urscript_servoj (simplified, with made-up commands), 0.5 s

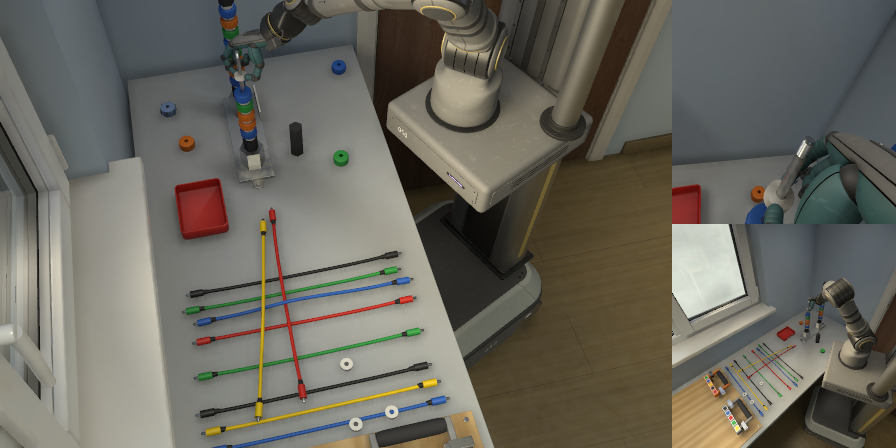R joints -27 32 -81 128 97 30 -46, 395 -291 269, 38 15 -91, 36 -93 0, 10, tips 14 23 91, 15 54 91, 6 37 55. Torso joints 575. Base. Camera 915 683 1344, -35 -45 -82, -79 61 0
servoj([-0.4683, 0.5506, -1.4145, 2.2320, 1.6917, 0.5276, -0.8060])
rq_move(222)
set_thumb([0.014, 0.023, 0.091])
set_index([0.015, 0.054, 0.091])
set_middle([0.006, 0.037, 0.055])
set_torso([0.575])
set_base([0.000, 0.000, 0.0000])

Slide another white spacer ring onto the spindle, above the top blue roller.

servoj([-0.3460, 0.6428, -1.2671, 2.2518, 1.9457, 0.5624, -1.0022])
rq_move(216)
set_thumb([0.014, 0.021, 0.091])
set_index([0.015, 0.055, 0.092])
set_middle([0.006, 0.037, 0.054])
set_base([0.000, 0.000, 0.0001])
